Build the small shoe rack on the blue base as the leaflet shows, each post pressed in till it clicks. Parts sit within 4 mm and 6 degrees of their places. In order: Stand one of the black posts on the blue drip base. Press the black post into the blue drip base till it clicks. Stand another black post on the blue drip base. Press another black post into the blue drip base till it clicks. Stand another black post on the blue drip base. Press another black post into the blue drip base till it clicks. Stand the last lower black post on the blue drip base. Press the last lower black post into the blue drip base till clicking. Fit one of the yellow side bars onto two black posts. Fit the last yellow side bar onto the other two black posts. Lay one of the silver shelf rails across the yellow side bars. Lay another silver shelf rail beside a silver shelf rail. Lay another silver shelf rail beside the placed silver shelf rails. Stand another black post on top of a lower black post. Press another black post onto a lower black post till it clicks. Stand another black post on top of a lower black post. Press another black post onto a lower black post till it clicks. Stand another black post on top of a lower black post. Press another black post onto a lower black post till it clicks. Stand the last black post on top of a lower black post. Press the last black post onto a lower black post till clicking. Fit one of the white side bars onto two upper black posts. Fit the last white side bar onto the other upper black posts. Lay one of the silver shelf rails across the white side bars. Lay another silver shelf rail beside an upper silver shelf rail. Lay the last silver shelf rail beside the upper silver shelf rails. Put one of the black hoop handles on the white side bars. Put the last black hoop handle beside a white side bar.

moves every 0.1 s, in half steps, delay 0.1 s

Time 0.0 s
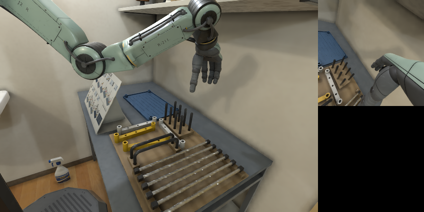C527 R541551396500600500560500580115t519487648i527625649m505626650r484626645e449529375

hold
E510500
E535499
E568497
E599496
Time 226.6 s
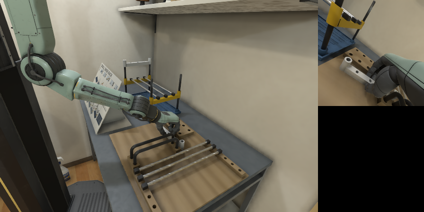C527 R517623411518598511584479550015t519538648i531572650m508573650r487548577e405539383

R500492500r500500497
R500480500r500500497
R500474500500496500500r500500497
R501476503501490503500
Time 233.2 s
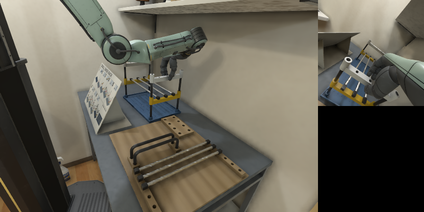C527 R515565464490599514448483584029t519532649i531580650m508580650r487550570e461524402

Rr500499506
R500498500
R501486498
R499474497500502500500
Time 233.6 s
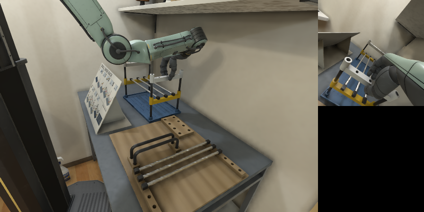C527 R515565464490599514448483584030t519532649i531581650m508581650r487548579e461524402

R497474497500506500500
R492480494499510502500
R488484488499518502500
R486486483499524502500
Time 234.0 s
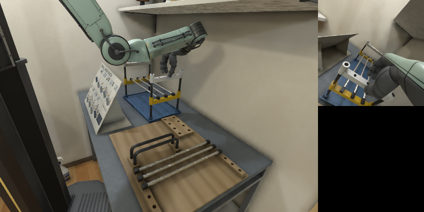C527 R514560463491599514452483586030t519532649i531581650m508581650r487548579e459525401

R488488477499530502500
R494488473499534502500
R500490470499536502500
R505494467499536502500
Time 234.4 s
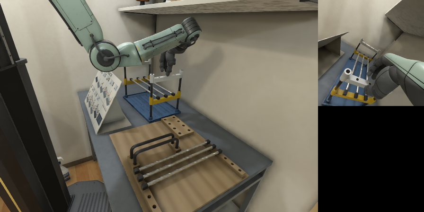C527 R512557458493599516472483594030t519532649i531581650m508581650r487548579e451530396

R512498468499536502500
R516500468499536502500
R517502466499536502500
R518504464499534502500t500502500i500497500m500498500
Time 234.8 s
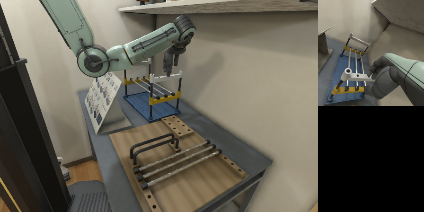C527 R514556451496599517500483599030t519532649i531581650m508581650r487548579e443533392

R520508465499534502500t500505500i500494500m500495500
R521510466500536500500t500505500i500494500m500495500
R521512466498536499500t500501500i500498500m500499500
R520512463497536501500t501506499i500496499m500497499r500500499
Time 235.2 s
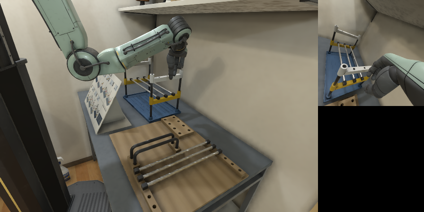C527 R519557443499598517526483595022t519535649i531576650m508577650r487548579e437536388

R519516462499536502500t500501500i500499500m500498500r500500501
R519516462500536500500t500503499i500497499m500498499r500501500
R519520462497536501500t501509497i499495498m500495498r500501498
R519520462497536501500t500500501i500501500m500500501r499500500
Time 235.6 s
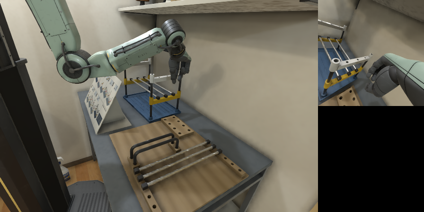C527 R523561435502599517552485584017t520538648i531574650m508574650r487548580e430537386

R515522461497536501500t500498501i500502501m500501501r500499501
R515522461498536499500
R514524458498536499500
R512524457497536501500
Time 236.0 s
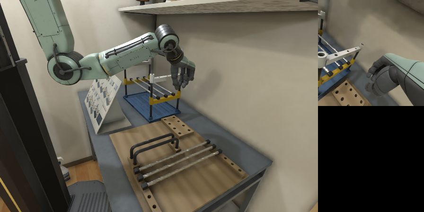C527 R527565426505599514573486567016t520539649i531574650m508574650r487548580e423538385

R512526457499534502500
R512528457497534501500
R510530456497536501500
R508528456498536499500
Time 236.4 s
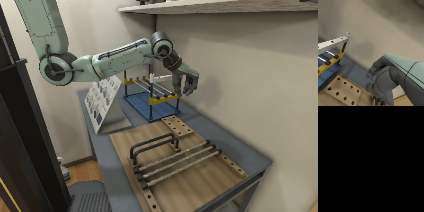C527 R530571416507599512589488545017t520538649i530574650m508574650r487548580e418539384

R507530455497536501500
R505532454497536501500
R505532454497536501500
R503532453497536501500
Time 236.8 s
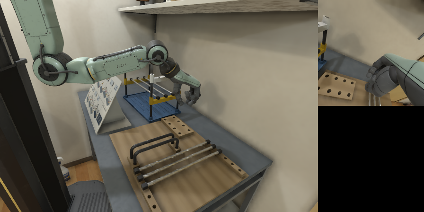C527 R532578406509599509598489519017t520538649i530574650m508574650r487548580e413539384

R504532451497536501500
R502532451497536501500
R502532451497536501500
R500534450497536501500
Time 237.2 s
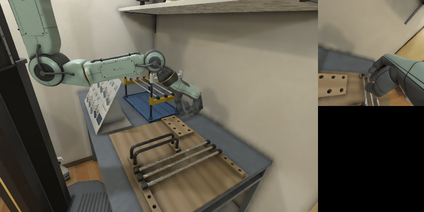C527 R533586394510599505599490488017t520538649i530574650m508574650r487548580e411539383

R498534449497536501500
R498532454497534501500
R499520471497522501500
hold
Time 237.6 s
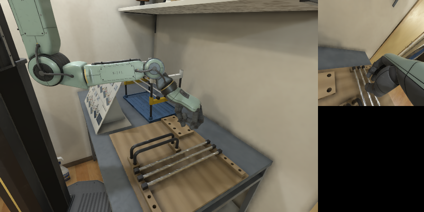C527 R532592384510599502593491466017t520538649i530574650m508574650r487548580e411539383

R500500500
hold
R499502497499502502500
R501514478499514502500
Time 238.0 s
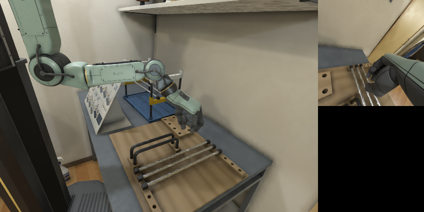C527 R532593383510599500592491463017t520538649i530574650m508574650r487548580e411539383

R501528459499528502500
R498534449497536501500
R497534446497536501500
R496534448497536501500
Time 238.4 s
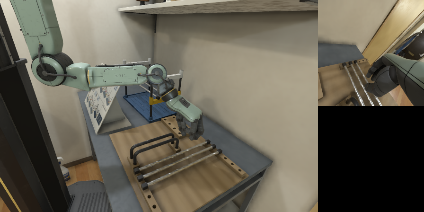C527 R532599374508600498582492444017t520538649i530574650m508574650r487548580e414539383

R497534451497536501500
R498536454497536501500
R499536458497536501500
R498534469497532501500
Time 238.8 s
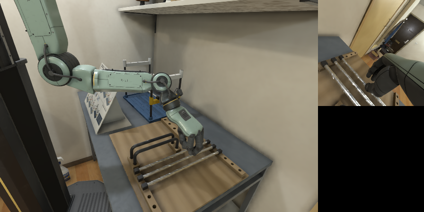C527 R532607363507600495564492424017t520538649i530574650m508574650r487548580e421539384

R499530478497526501500
R499522487499518502500
R500514496499512502500
R498506499
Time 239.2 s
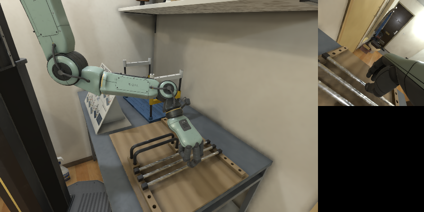C527 R531612359505600493551492414017t520538649i530574650m508574650r487548580e426538384

hold
R500500500
hold
R500502500500502500500
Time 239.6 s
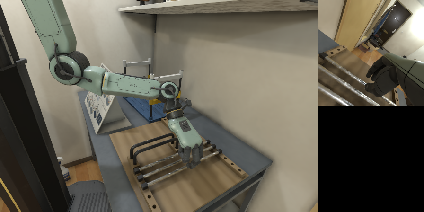C527 R531613358504600492548491413017t520538649i530574650m508574650r487548580e427538384

R500506500
R502508501500500500500
R503510499
R501512498
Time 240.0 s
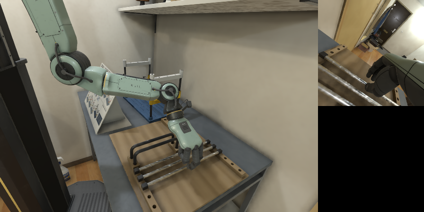C527 R531615358504600492548491413017t520538649i530574650m508574650r487548580e427538384

R500512500
R500510500
R500510500
R500512500
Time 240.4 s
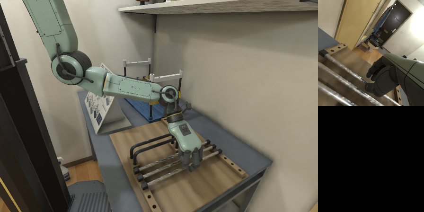C527 R531617358504600492548491413017t520538649i530574650m508574650r487548580e428538384

R500510500
R500510500
R500512500
R500510500
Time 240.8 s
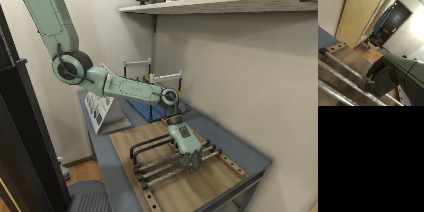C527 R532620358504600492548491413017t520538649i530574650m508574650r487548580e429537384

R500506500
hold
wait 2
Rt500503500i500496500m500497500
Rt500505500i500494500m500495500
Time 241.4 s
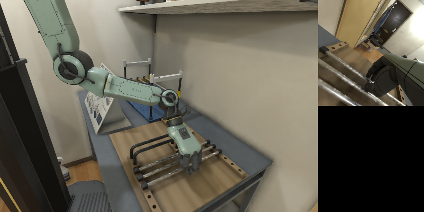C527 R532621358504600492548491413017t520538649i530574650m508574650r487548580e430537384

Ri500494500m500495500
Rt500505500i500494500m500495500
Rt500501500i500498500m500499500
Rt500507497i499496498m500497498r500501499
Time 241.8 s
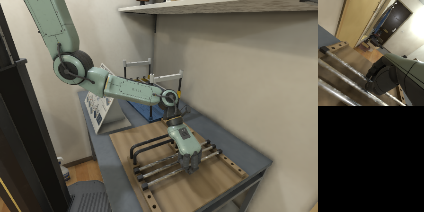C527 R532621358504600492548491413009t520541649i531569651m508569650r487548580e430537384

Rt501514495i499493497m500495497r500500496
Rt502518494i498491496m499493496
R500496500r500500496
R500492500r500500497
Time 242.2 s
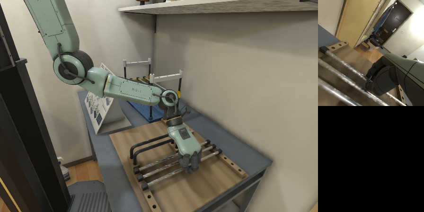C527 R531621358504600492548491413007t520542648i531568650m508569649r487548577e430537384

R500488500r500500497
R500488500r500500497
R500488500
R500488500r500501497
